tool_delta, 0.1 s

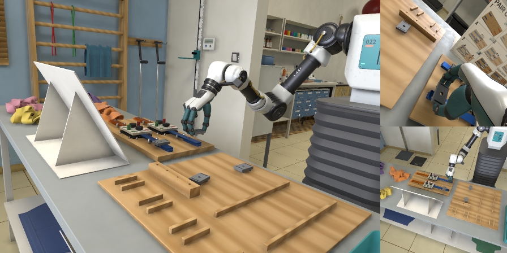R 41 238 920, 0 100 0, -77 1 -64, 45, tips 14 16 125, 23 76 125, 6 76 125, -10 42 56, -22 41 51. Base. Camera 315, 2 24 97, 100 -7 0

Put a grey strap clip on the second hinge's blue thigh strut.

R465499507500500500485t501515498i499492499m500493498r500499501l500500500 B500500500
